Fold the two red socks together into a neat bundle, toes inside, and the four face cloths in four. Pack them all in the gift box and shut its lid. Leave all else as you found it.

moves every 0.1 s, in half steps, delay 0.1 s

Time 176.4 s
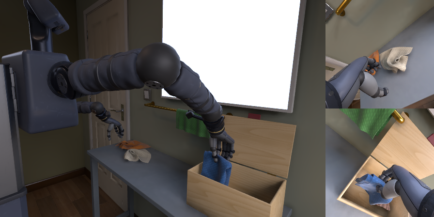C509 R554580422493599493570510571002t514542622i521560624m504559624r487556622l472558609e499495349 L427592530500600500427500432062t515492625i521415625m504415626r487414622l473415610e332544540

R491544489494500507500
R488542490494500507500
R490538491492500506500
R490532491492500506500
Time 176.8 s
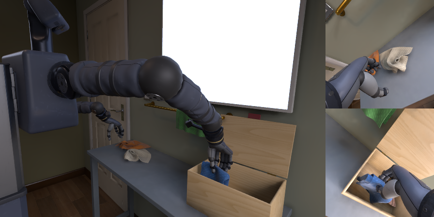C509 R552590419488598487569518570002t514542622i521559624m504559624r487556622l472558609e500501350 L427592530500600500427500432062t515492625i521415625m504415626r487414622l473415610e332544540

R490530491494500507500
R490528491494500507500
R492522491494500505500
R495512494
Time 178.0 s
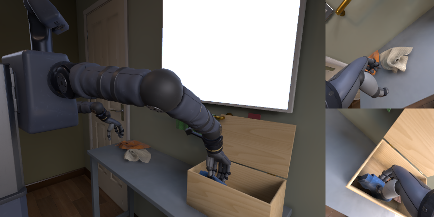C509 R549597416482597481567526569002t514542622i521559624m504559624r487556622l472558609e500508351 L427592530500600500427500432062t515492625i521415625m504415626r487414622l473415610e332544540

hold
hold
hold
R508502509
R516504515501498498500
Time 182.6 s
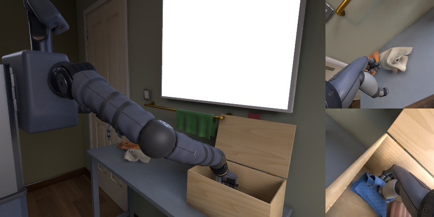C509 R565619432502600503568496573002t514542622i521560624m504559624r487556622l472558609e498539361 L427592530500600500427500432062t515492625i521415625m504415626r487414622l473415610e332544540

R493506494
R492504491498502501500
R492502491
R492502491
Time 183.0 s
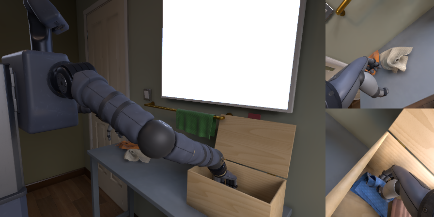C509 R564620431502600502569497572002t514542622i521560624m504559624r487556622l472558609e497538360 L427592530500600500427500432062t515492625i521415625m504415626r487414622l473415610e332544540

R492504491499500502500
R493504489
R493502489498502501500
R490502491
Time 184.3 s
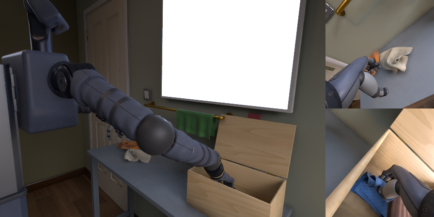C509 R560620427501600500570500571002t514542622i521560624m504559624r487556622l472558609e497535356 L427592530500600500427500432062t515492625i521415625m504415626r487414622l473415610e332544540

R505486504502500499500
R507486504
R508488507502500499500
R510490509503500497500
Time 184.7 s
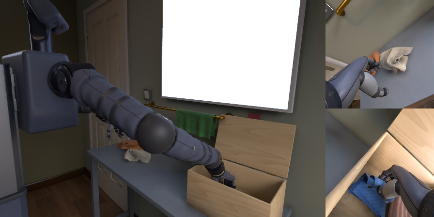C509 R561618427501600501570499571002t514542622i521559624m504559624r487556622l472558609e497533356 L427592530500600500427500432062t515492625i521415625m504415626r487414622l473415610e332544540

R509496511
R509500511502500499500
R509504511
R509506511
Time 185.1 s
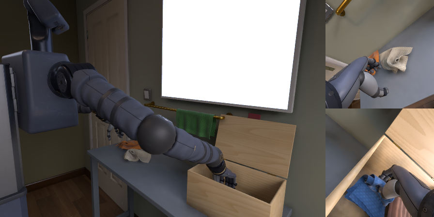C509 R563617430503600503570496571002t514543622i521560624m504559624r487556622l472558609e498535357 L427592530500600500427500432062t515492625i521415625m504415626r487414622l473415610e332544540

R510508509
R508506507501500498500
R503504503
hold
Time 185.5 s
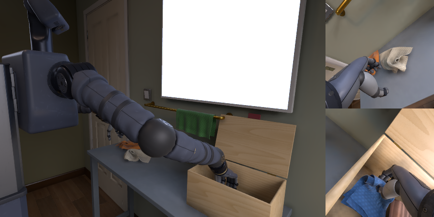C509 R565618432503600503570496571002t514543622i521560624m504559624r487556622l472558609e498538360 L427592530500600500427500432062t515492625i521415625m504415626r487414622l473415610e332544540

hold
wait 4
R499498502
R499498502502500499500t502507498i500494499m500498500r500501500l500502500
R499496502t501495501i500501500m500502500r500506500l500506501
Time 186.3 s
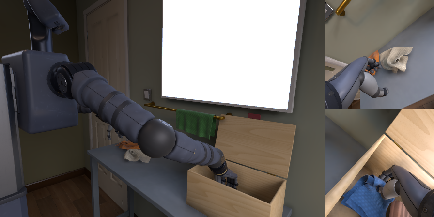C509 R565618432503600503570495571002t514543622i521560624m504559624r487556622l472558609e498538360 L427592530500600500427500432062t515492625i521415625m504415626r487414622l473415610e332544540

R500496500501500498500t501487503i500504501m500505501r500508500l500508500
R500496500501500498500
R499496498502500499500t500486502i500507501m500507501r500507500l500507500
R497492497502500499500t500495500i500503500m500503500r500503500l500504500
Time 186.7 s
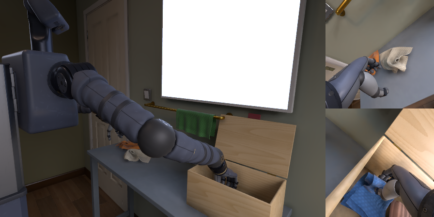C509 R565617432505600505570493571016t515532624i521563625m504564625r487564622l472565609e498537359 L427592530500600500427500432062t515492625i521415625m504415626r487414622l473415610e332544540

R495490496502500499500t500494500i500506500m500505500r500505500l500506500
R495488496t500499500i500502500m500501500r500502500l500502500
R497486497t500496500i500504500m500504500r500504500l500504500
R498482499
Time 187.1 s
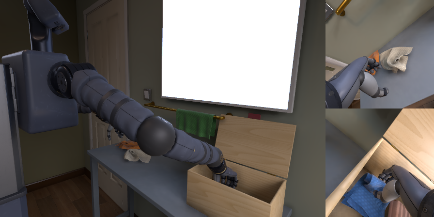C509 R565615431506600506570492571029t515525625i521569626m504569625r487569622l472571609e497534357 L427592530500600500427500432062t515492625i521415625m504415626r487414622l473415610e332544540

R498478499t500497500i500503500r500503500l500503500
R499476498498498499500t500498500i500502500m500502500r500502500l500502500
R497474497498500501500
R497472497t500498500i500502500m500502500r500502500l500502500
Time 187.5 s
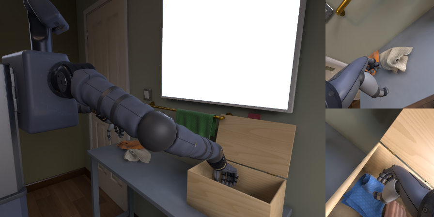C509 R564611431506600506569492572034t515522625i521572626m504572625r487572622l472574609e498532356 L427592530500600500427500432062t515492625i521415625m504415626r487414622l473415610e332544540

R495472496499500502500
R493472494t500497500i500503500m500503500r500503500l500503500
R492472493498500501500
R492474493
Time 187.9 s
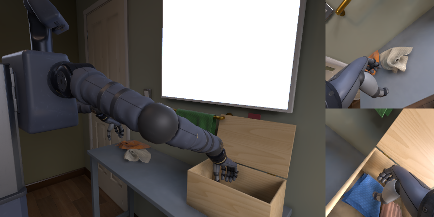C509 R563605430505600505570493571039t515520625i521574626m504574625r487574622l472576609e499526353 L427592530500600500427500432062t515492625i521415625m504415626r487414622l473415610e332544540

R495484496499500502500
R496494499
hold
hold
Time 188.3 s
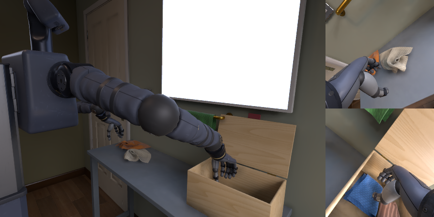C509 R562601429504600504570494571042t515519625i521575626m504576625r487576622l472578609e499521352 L427592530500600500427500432062t515492625i521415625m504415626r487414622l473415610e332544540

R497480497i500499500m500499500r500499500 L514482489503500497500l501501500
R493458494502500499500l500499500 L525466480504500493500t500499500i500501500r500501500l500498499
R493450496505498497500t500501500 L530458476504500493500t500495500i500503500m500502500
R490454497504498499500 L533460474504500493500t500498500i500502500r500502500
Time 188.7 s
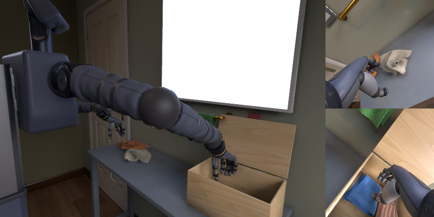C509 R561596429504600505570494571041t515519625i521575626m504575625r487575622l472577609e500515351 L430588528503600502427503432062t515491625i521415625m504415626r487414622l474418611e335545540

R490454499504500499500 L536460475504500493500t500496500i500503500l499497498
R490454499504500499500i500499500m500499500r500499500 L538460476504500493500t500499500i500501500r500502500l499496498
R489452501504500499500 L540460476505500491500t500500499m500501500l499498499
R491452503507500498500t500501500l501499500 L541460475505500491500t500501500r500502500l499496498e552498501
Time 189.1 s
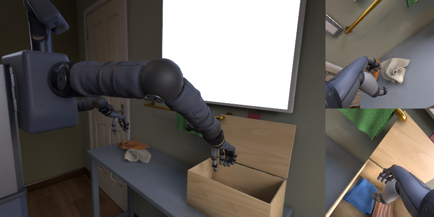C509 R559586428505600508569490572040t515519625i521574626m504574625r487575622l472577609e500500350 L438579523508600505427509432055t515488625i521418625m504417626r487416622l474417611e344547540

R490454505507500498500 L541458475505500491500t500501500i500501500m500502500l499499499
R492454506505500497500i500499500m500499500 L543460475504500493500t500499500m500501500r500502500l499496498
R491452508507500498500 L545460474504502493500t500494500i500503500l499499498
R488452511507500496500t500502500i500498500r500499500l500499500 L547458474505502491500t500497500m500503500r500502500l499494498
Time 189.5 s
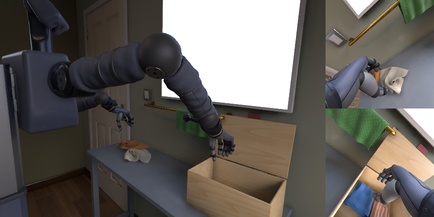C509 R558576429508599513569486571038t515520625i521573626m504574625r487574622l473576609e499488351 L448570518515599508428516433055t515488624i521419625m504418626r487418622l474419611e356546540

R485454514507500496500t500501500i500499500 L549456475505500491500t500496500m500502500l499501498
R485454516507500496500r500499500 L552456472505500491500t500499500i500502500m500503500r500502500l500499499e564486488
R484454518507500496500 L557454469505500489500t500497500m500501500l500505500e567482486
R484454520510500495500m500499500r500499500l500499500 L562454468505502489500t500492499i500505499m500502499r500503500l500504500
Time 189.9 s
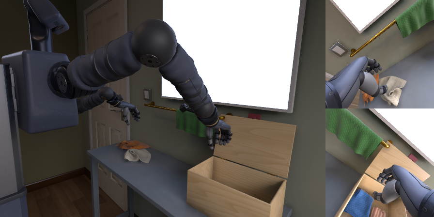C509 R555565433511598518568479570036t515521625i521572626m504573625r487573622l473575609e496483349 L459561512521597512429524434048t515484624i521421625m504420626r487420622l473417609e370545537

R483454522510502495500 L564454467505502489500t500499500i500501500
R482454524509502497500t500501500 L566452467505500489500t500495500i500503500m500503500r500503500l500503500
R481456523507500496500 L567454470505500489500t500501500i500500501m500500501
R482456524508500494500 L569456472505502489500t500496500i500503500m500501500r500502500l500503500e562470472
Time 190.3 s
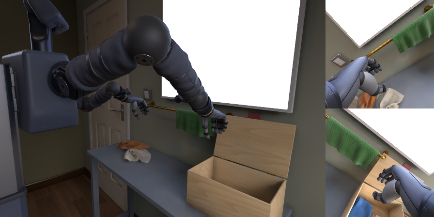C509 R551555438514596525568472567035t515521625i521572626m504572625r487572622l473574609e493483345 L474550505529594515431532435042t515480624i521424625m504423625r487423622l473421609e386541532

R484458527510500495500 L566456476505502491500t500501500i500501500m500503500l500502500e555468475
R484460525509500497500 L563460477505502491500t500497500i500502500m500502500r500502500l500502500e549468475
R487462523507500496500 L559466482505502491500t500502500m500503500e542454485
R488464526508500494500 L558468488504502493500t500498500i500502500m500501500r500502500l500501500e537438494
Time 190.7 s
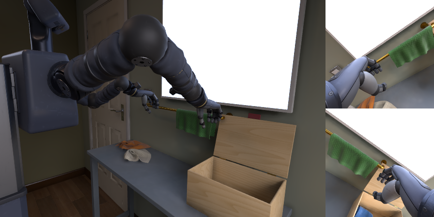C509 R548545443518593531567465565035t515522625i521572626m504572625r487572622l473574609e491483343 L489541499535592519432539438038t515478624i521426625m504425625r487425622l472424609e398534526

R494462534508500494500 L556470496502500492500t500493499i500504499m500502499e532430497
R499460539507500496500 L554474499502500492500t500501500i500501500m500501500l500501500e528428496
R506462543507500496500 L555476504502502494500t500502500m500502500e525430493
R509464547507500496500 L556476508502502494500t500503501m500499501r500501500l500501500e522434490
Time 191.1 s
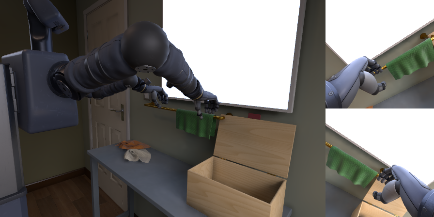C509 R547536452522590537566458563035t515522625i521572626m504572625r487572622l473574609e494489345 L504534498541589521434545439033t515476624i521429625m504427625r487427622l472425609e408515524

R513468548507500496500 L553478510502500494500t500501500m500501500e522444483
R514472546507500496500 L549482510504500495500e523456478
R513478541 L543486511e516474482
R513488535503500497500 L535492510e513488483
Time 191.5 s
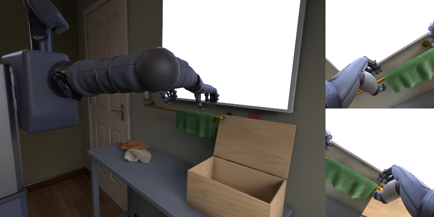C509 R550529462525587542564453560035t515522625i521572626m504572625r487572622l473574609e501503351 L516529500544587523435548441035t515478624i521428625m504428625r487428622l472426609e412505520

R512502529 L528504512
R512516522 L520516510
R509532517 L514530510
R508542515 L512536508
